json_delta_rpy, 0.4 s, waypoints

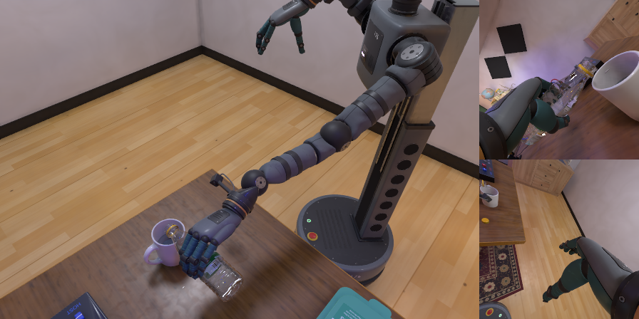R 378 30 353, 0 0 -100, 100 0 0, 96, tips 15 -12 123, 21 106 124, 4 106 125, -13 107 122, -28 104 102. L 602 561 106, 26 54 -80, -66 -51 -56, 35, tips 17 -21 123, 21 -71 124, 5 -71 125, -12 -74 122, -28 -77 109. Camera 522 954 769, -2 -74 -67, -100 3 0

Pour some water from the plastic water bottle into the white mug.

{"right": {"position": {"x": -0.1, "y": -0.3, "z": -0.2}, "rotation": {"roll": 0.0, "pitch": 0.1, "yaw": 0.0}}, "left": {"position": {"x": -0.5, "y": 0.6, "z": 4.2}, "rotation": {"roll": 2.1, "pitch": 2.4, "yaw": 0.0}, "grip": 0.21, "thumb": {"thumb_x": 1.0, "thumb_y": -33.9, "thumb_z": -10.1}, "index": {"index_x": -0.3, "index_y": 17.9, "index_z": -4.0}, "middle": {"middle_x": -0.2, "middle_y": 10.2, "middle_z": -4.1}, "ring": {"ring_x": -0.1, "ring_y": 5.6, "ring_z": -1.1}, "little": {"little_x": -0.1, "little_y": 1.6, "little_z": 0.0}}}
